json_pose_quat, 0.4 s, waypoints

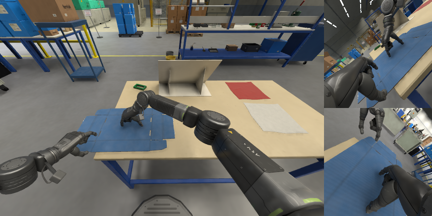R 509 182 13, 1 2 -100, -1 100 2, 70, tips 15 -13 123, 15 101 125, 6 44 74, -10 40 66, -21 39 59. L 372 342 52, 40 -11 -91, -87 27 -41, 46, tips 16 -5 122, 15 -89 125, 6 -44 74, -10 -40 66, -22 -39 59. Base. Head 0 39. Camera 119 2 531, 72 0 -70, 0 -100 0
{"right": {"position": [0.509, 0.182, 0.013], "rotation": [0.003, -0.006, 1.000, 0.010], "gripper": 0.070, "thumb": [0.015, -0.013, 0.123], "index": [0.015, 0.101, 0.125], "middle": [0.006, 0.044, 0.074], "ring": [-0.010, 0.040, 0.066], "little": [-0.021, 0.039, 0.059]}, "left": {"position": [0.372, 0.342, 0.052], "rotation": [0.129, -0.580, 0.787, -0.166], "gripper": 0.046, "thumb": [0.016, -0.005, 0.122], "index": [0.015, -0.089, 0.125], "middle": [0.006, -0.044, 0.074], "ring": [-0.010, -0.040, 0.066], "little": [-0.022, -0.039, 0.059]}, "base": [0.000, 0.000, 0.000], "head": [0.000, 0.682]}

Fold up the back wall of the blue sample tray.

{"right": {"position": [0.507, 0.180, -0.001], "rotation": [0.001, -0.007, 1.000, -0.001], "gripper": 0.056, "thumb": [0.016, -0.001, 0.126], "index": [0.016, 0.091, 0.127], "ring": [-0.010, 0.040, 0.067]}, "left": {"position": [0.369, 0.340, 0.039], "rotation": [0.139, -0.588, 0.777, -0.179], "gripper": 0.035, "thumb": [0.016, -0.013, 0.110], "index": [0.016, -0.081, 0.111], "middle": [0.006, -0.044, 0.075], "little": [-0.021, -0.039, 0.059]}}
